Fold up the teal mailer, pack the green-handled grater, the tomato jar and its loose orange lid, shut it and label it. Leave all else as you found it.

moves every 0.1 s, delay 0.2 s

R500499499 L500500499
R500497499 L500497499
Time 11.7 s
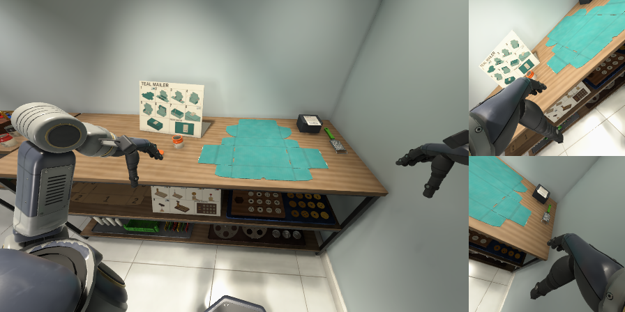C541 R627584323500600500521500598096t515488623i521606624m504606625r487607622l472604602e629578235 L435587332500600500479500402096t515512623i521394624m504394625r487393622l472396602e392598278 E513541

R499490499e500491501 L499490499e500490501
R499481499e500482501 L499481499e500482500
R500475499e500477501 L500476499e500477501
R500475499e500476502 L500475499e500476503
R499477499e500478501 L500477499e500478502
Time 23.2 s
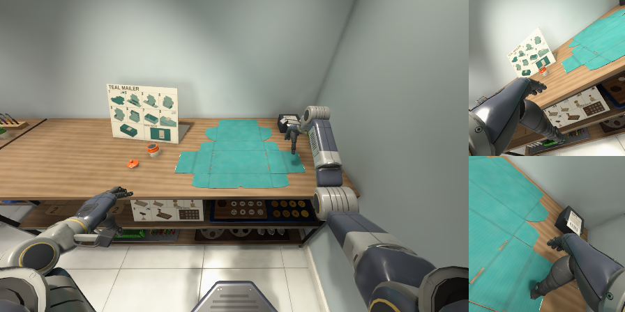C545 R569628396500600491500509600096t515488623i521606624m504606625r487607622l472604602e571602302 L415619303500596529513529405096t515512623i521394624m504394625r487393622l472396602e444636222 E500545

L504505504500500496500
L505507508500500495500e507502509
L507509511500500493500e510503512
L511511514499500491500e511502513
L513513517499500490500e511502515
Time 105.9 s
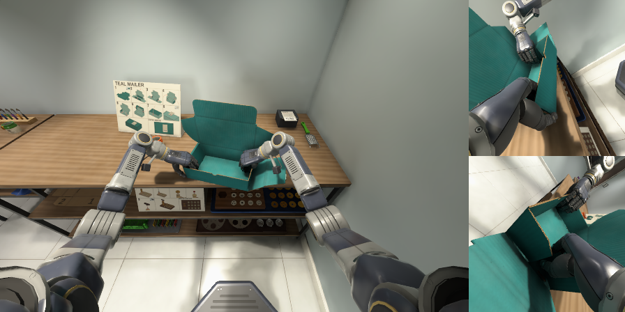C544 R516646370497597523400497499000t519546623i517559626m504551623r488546619l473554609e567615293 L448643362514599502402514487031t518476625i521430625m504430625r488427622l473425610e413609287 E500545

L494500507501500501500t501500500i500501500m500499500r500501499l498502500
L496500510501504501500t503497500r499503499l498504500
L498500513501509500500t503493500i500505500m500504500r499500500l498501500
L500500515502511499500t502493499i500503499m500502499r500501500l498502500
L502501516504511499500t502486497i500506498m500504498r500502500l498502500
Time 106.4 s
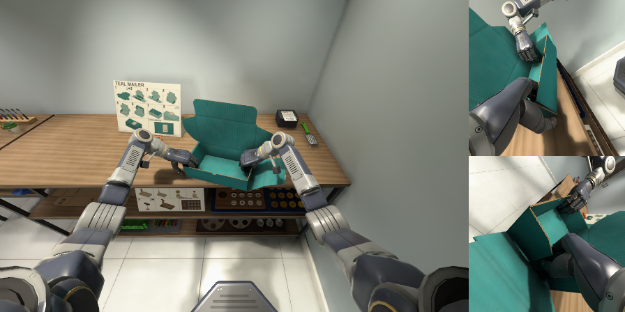C544 R516646371497597523400497499000t519546623i517559626m504551623r488546619l473554609e567615293 L447643365514599501401514496039t514480624i521427626m504426626r487423621l474421609e415603293 E500545

L502501516506511500500t502478493i499510497m500507497r500503500l499503501
L502500513507510500500t502480494i499509498r500503500
L503501507507507499500t502481493i499512497m500508498r500504499l500503500
L504502504506504499500i500513497m500508498r500504499l500501500
L502503505t501478492i500515496m500511498r500504499l500501500
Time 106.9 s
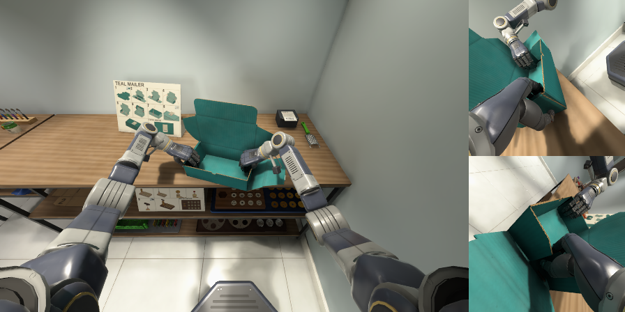C544 R516646370497597523400497499000t519546623i517559626m504551623r488546619l473554609e567615293 L448643372516598507402515515022t516467622i521431624m504428624r487425622l473424610e420595301 E500545

L500505508i499516496r500503500l500502500
L499506508501500500500t501477492l500501500
L498507507t501477491m501511497r500503500
L498507506i499517495r500504499l500501500
hold
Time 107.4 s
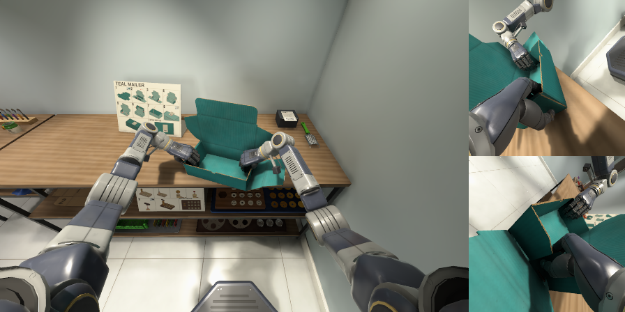C544 R516646371497597523400497499000t519546623i517559626m504551623r488546619l473554609e567615293 L448643374519598511403516520021t517466622i521432625m504429625r487428621l473426609e422592304 E500545

hold
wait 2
L499506495500496501500
L498504486500494500500t500478491m500512496l500501500e477533473
L499504478499492500500e476536467
Re502501499 L500504475499490500500e482535465
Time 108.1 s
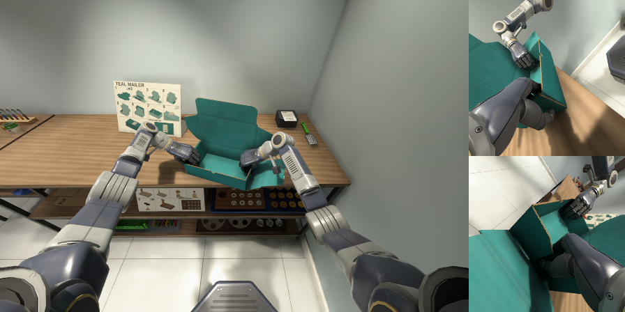C544 R516646371497597523400497499000t519546623i517559626m504551623r488546619l473554609e567615293 L447643374518598512403516518021t516466622i521432625m504430625r487428621l473427609e421593303 E500545

L502504474499490500500e488532465
L503504474499490500500
L505504475499490500500
L505504477499491500500t504477491i501515496l500502500
L504504485499495500500
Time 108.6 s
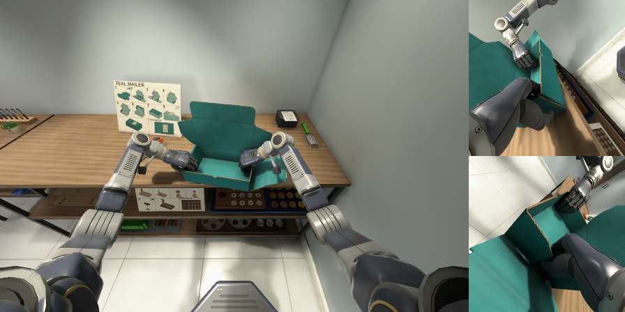C544 R516646370496597522400497498000t519546623i518559626m504551623r488546619l473554609e568615293 L448643362516597515401516502020t514467622i520433624m504431625r487428621l473428609e412610285 E500545

hold
hold
hold
L501503499t502488496i499507498m500505498r500501500
L499502500500500500500t499500500i499500500m500500501r500499500l500499500
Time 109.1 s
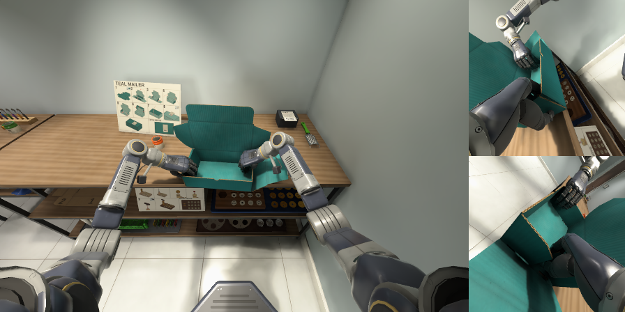C544 R516646370496598522400497498000t519546623i518558626m503552624r488546619l473554609e568615294 L448643357515597516402517494019t514467622i521434625m504431625r487429621l473429609e412616278 E500545

Lt500501500i500499500m500499500
L499502502t500501500r500499500l500499500
L500502510497502501500
L502502520494504501500
L503502526493504501500
L503501526493504502500
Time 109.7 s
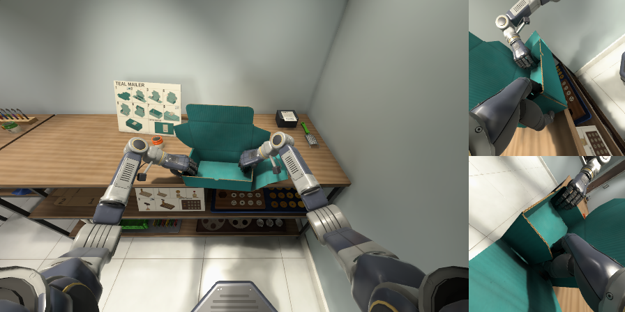C544 R516646370496597522400497498000t519546623i518558626m503552624r488546619l473554609e568615294 L448643359516598513401516496024t514469622i521431625m504429625r487427621l473427609e412615280 E500545

L502501525494504502500l500501500
L502501523494504501500t501501501r500503501l499503500
L501501515t502489497i499508498m500505498r500508501l499505500
L499501507499501501500t503477492i499515496m500508497
L498502503t503473489i499516495m500509497r501505499l500503500
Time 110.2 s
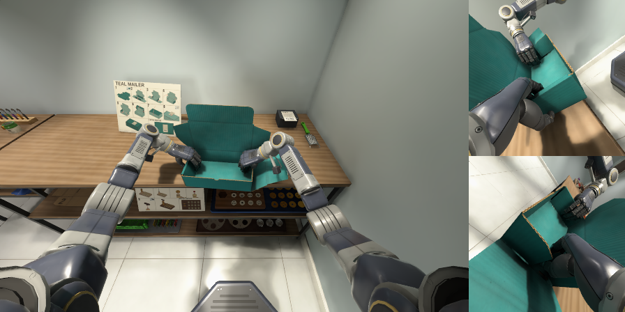C544 R516646370496598522400497497000t519546623i518558626m503552624r488546619l473554609e568615293 L449643371515599500401515502024t515469623i521431625m504429625r487429622l473429609e419597299 E500545

Li499516495r501507498l501503500
Lt503475489i499516495m500509498r501508498
Lt502475489i499516495r500506498
Lt502474489i499516495m500508498l500503499
Lm500508498r500505498
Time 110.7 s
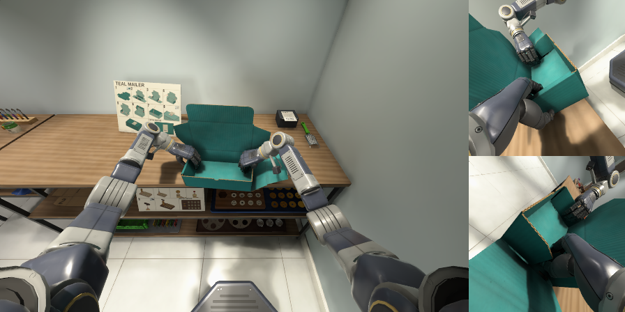C544 R516646370496597522400497498000t519546623i518558626m503552624r488546619l473554609e568615294 L449643372514599500401514504017t516466622i521434624m504433624r488432622l473432610e421594302 E500545

hold
hold
hold
L498498501
L496495502500499499500
